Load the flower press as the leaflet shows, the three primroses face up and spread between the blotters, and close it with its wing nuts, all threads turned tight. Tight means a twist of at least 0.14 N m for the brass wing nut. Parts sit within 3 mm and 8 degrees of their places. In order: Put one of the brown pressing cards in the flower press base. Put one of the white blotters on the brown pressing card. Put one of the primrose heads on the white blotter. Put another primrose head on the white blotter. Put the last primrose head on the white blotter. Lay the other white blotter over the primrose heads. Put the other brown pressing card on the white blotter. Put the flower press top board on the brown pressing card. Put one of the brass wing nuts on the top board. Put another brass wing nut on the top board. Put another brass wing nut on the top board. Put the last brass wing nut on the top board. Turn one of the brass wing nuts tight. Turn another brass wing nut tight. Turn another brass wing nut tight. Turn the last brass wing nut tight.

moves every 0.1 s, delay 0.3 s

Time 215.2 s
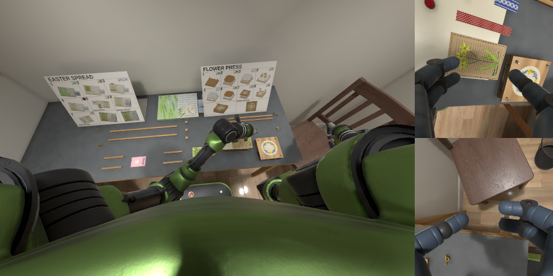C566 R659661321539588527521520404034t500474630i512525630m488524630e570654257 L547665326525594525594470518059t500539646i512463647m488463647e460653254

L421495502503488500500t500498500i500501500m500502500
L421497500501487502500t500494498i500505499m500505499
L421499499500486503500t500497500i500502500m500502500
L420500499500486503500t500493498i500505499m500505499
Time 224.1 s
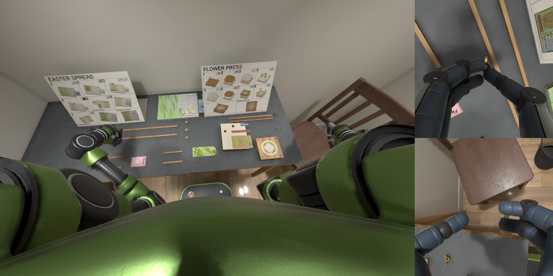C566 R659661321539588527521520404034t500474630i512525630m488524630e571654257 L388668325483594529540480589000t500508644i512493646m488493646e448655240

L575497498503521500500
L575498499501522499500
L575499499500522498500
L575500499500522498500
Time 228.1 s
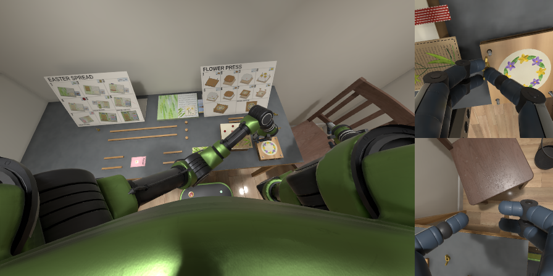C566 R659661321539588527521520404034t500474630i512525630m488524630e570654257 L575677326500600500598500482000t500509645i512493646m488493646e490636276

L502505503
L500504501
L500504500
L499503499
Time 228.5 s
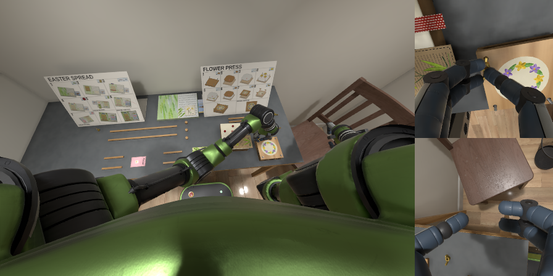C566 R659661321539588527521520404034t500474630i512525630m488524630e570654257 L577679328499600500598501482000t500509645i512493646m488493646e493634278

hold
hold
hold
hold
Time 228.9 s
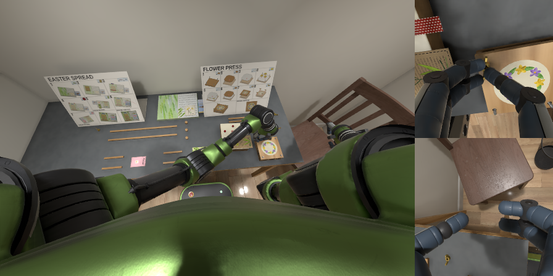C566 R659661321539588527521520404034t500474630i512525630m488524630e570654257 L577681329499600500598501482000t500509645i512493646m488493646e493634278

hold
hold
L499498499
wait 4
L499501499
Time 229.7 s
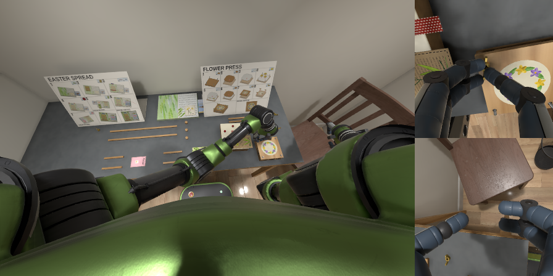C566 R659661321539588527521520404034t500474630i512525630m488524630e570654257 L577681329500600500598501482000t500509645i512493646m488493646e493634278

L499502499
L499503499
hold
L499502499
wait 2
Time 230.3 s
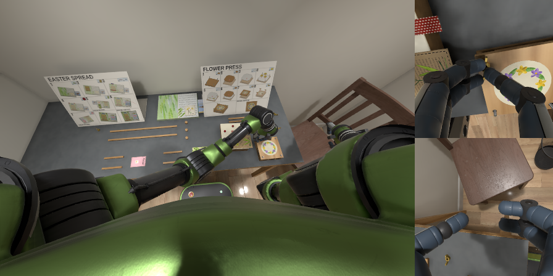C566 R659661321539588527521520404034t500474630i512525630m488524630e570654257 L577682329500600500598501482000t500509645i512493646m488493646e493634278

Li500502500m500504499
Lt500499500i500501500m500501500
Lt500501500i500499500m500499500
Lt500503500i500498500m500498500
Lt500504500i500496500m500497500
Lt500505500i500495500m500496500
Lt500506500i500495500m500494500
Lt500506500i500496501
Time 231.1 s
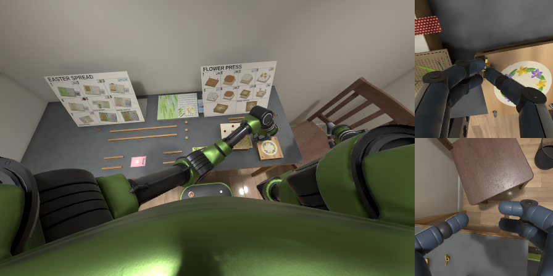C566 R659661321539588527521520404034t500474630i512525630m488524630e570654257 L577682329500600500598500482001t500510645i512492646m488492646e493634278

Lt500503500i500497501
Lm500498500
Lt500499500
Li500499500
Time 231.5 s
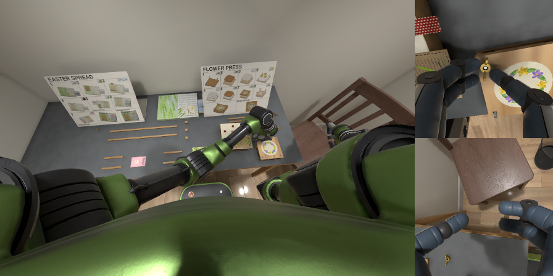C566 R659661321539588527521520404034t500474630i512525630m488524630e570654257 L577682329499600500598501482013t500516645i512487646m488487646e492634278

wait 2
Rt500498502i500502502m500502502
Rt500487511i500512511m500513511
Rt500470517i500530517m500530517
Rt500460513i500537514m500537514
Rt500467505i500531506m500531506
hold
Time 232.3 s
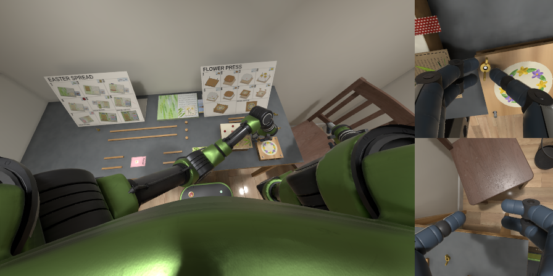C566 R659661321539588527521520404049t500466637i512532638m488533638e570654257 L577682329499600500598501482014t500516645i512485646m488485646e492634278

Rt500491499i500511499m500511499
Ri500506499m500506499
hold
Rt500509500i500491500m500492500 L499494499
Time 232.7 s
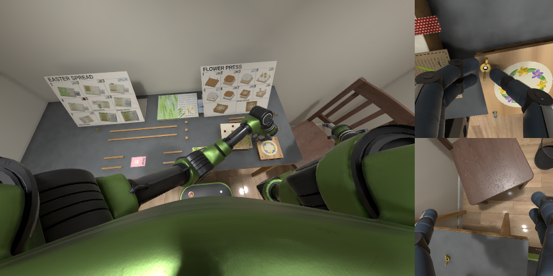C566 R659661321539588527521520404124t500427646i512569648m488569648e570654257 L577682329499600500598501482014t500516645i512485646m488485646e492634278

Rt500512500i500489500m500488500 L499485499
Rt500510499i500490499m500490499 L497475499t500501500i500499500m500499500
Rt500509499i500491499m500491499 L495467499
Rt500510499i500490499m500490499 L483469500502499497500i500499500
Rt500511500i500489500m500489500 L465476501505497494500
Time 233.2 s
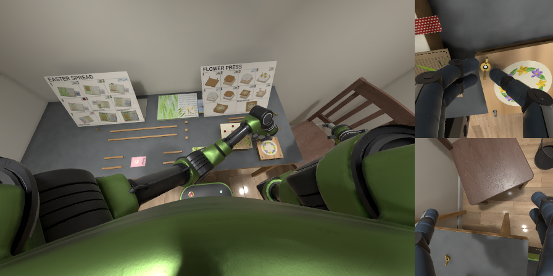C566 R659661321539588527521520404116t500432646i512565648m488566648e570654257 L577681329499600500598501482014t500516645i512485646m488485646e493634278

Rt500512500i500488500m500488500 L446485501509495491500
Rt500512500i500488500m500488500 L432489501511494490500
Rt500512500i500488500m500488500 L425491501512493489500
Rt500512500i500488500m500488500 L422491502513493488500
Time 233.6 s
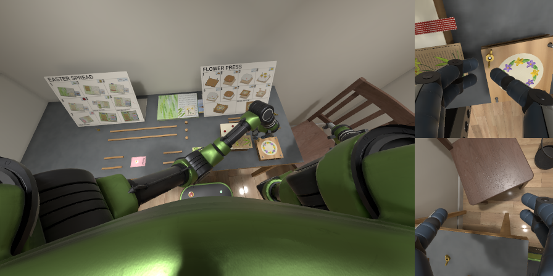C566 R659661321539588527521520404091t500445645i512553646m488553646e570654257 L573672329502600502598498482015t500517645i512484646m488484646e489636277

R495496500t500512500i500488500m500488500 L422492502513493488500
R487491501501500501500t500512500i500488500m500488500 L422492502513493489500
R472487505502498501500t500512500i500488500m500488500 L422493502512492490500
R455485508502497503500t500512500i500488500m500488500 L421494502511491491500
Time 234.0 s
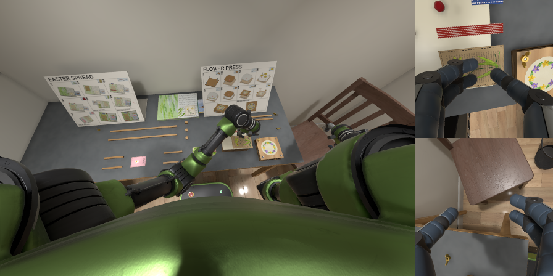C566 R659661321539588527521520404063t500459646i512539647m488539647e570654257 L553669330513598515599488488016t500517645i512484646m488484646e471648267

R441487511503495504500t500504499i500497499m500497499 L421495502510490493500
R431491513503493505500t500503500i500498500m500497500 L422495502508489495500
R427496514503491505500t500502500i500499500 L423496503506488497500
R426499515502490506500t500506499i500495500m500495500 L424498503504486499500
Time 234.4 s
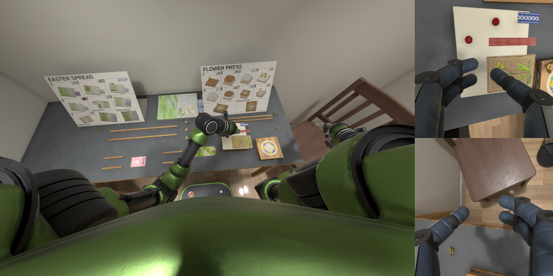C566 R653658323538588529522522405034t500474646i512525647m488525647e567654256 L529667332523593529597478494016t500517645i512484646m488484646e454654252

R425502515502490506500t500501500i500499500m500499500 L424499504502485501500
R425502515502490506500t500504499i500497499m500497499 L424500503501485502500
R425503515502490507500t500499500i500499500m500499500 L424500504500484503500
R425502515503490507500 L424500503499484503500
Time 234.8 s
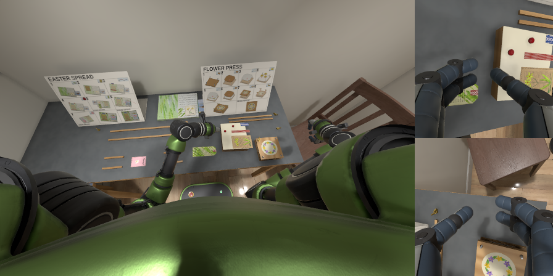C566 R631656328531589534528526407026t500478645i512522646m488522647e557655251 L506665333524589538596473504016t500517645i512484646m488484646e445655238

R425503515503490507500t500498501i500500501m500500501 L424500504499484503500
R425503515503490506500 L424500504499484503500
R425503515502490506500 L423500504500483504500
R425503515502490506500 L423500504500483504500
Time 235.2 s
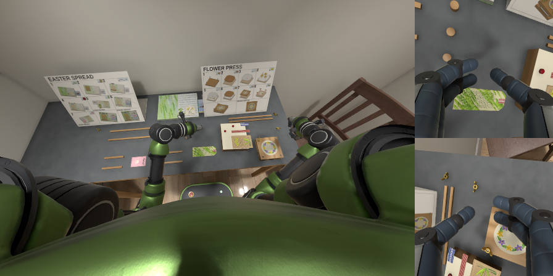C566 R608657333521590538536529411023t500479645i512520646m488520646e549654243 L482665335516589542595474519016t500517645i512484646m488484646e445654230

R425503515502490507500 L423501504500483504500
R425503515503490507500 L424501504500483503500
R425503516503490507500 L424501504500483503500
R425504516503490507500 L424500505500482503500
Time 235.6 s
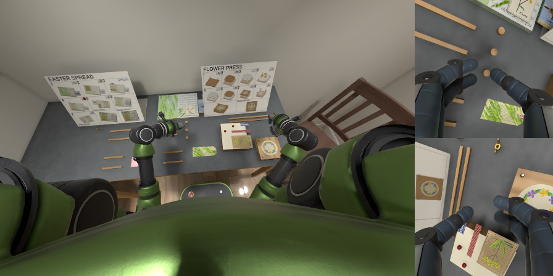C566 R585658338512590542543533416025t500478646i512520647m488520647e547653234 L459665336506590544590476535016t500517645i512484646m488484646e449654227

R425506515502490507500 L423500505500482503500
R425508515502491507500 L423500505500482503500
R428512515502491506500 L423501505500483503500
R433519514502492506500 L423502505500484504500
